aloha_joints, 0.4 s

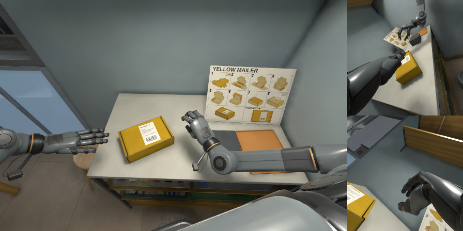R joints 12 74 -68 115 -77 -58 136, 483 -191 172, 80 13 -59, 58 11 81, 25, tips 17 26 124, 25 67 124, 6 67 125, -14 67 121. L joints 8 69 -19 116 104 -58 -54, 469 226 159, 3 -18 -98, -23 96 -19, 28, tips 58 -103 74, 33 -143 97, 6 -153 102, -22 -144 97. Torso joints 792. Base. Head -17 50. Camera 123 -22 693, 61 -19 -77, -29 -96 0
[0.147, 1.202, -0.332, 2.019, 1.819, -1.011, -0.948, 0.30, 0.058, -0.103, 0.074, 0.033, -0.143, 0.097, 0.006, -0.153, 0.102, -0.022, -0.144, 0.097, 0.204, 1.291, -1.178, 2.011, -1.348, -1.016, 2.375, 0.26, 0.017, 0.026, 0.124, 0.025, 0.067, 0.124, 0.006, 0.067, 0.125, -0.014, 0.067, 0.121, 0.792, 0.000, 0.000, 0.000, -0.295, 0.874]

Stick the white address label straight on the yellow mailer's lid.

[0.172, 1.180, -0.360, 2.007, 1.796, -1.010, -0.935, 0.29, 0.058, -0.103, 0.074, 0.033, -0.143, 0.097, 0.006, -0.153, 0.102, -0.022, -0.143, 0.098, 0.205, 1.288, -1.178, 2.006, -1.349, -1.016, 2.377, 0.26, 0.017, 0.025, 0.124, 0.025, 0.067, 0.124, 0.006, 0.067, 0.125, -0.014, 0.067, 0.121, 0.792, 0.000, 0.000, 0.000, -0.294, 0.873]
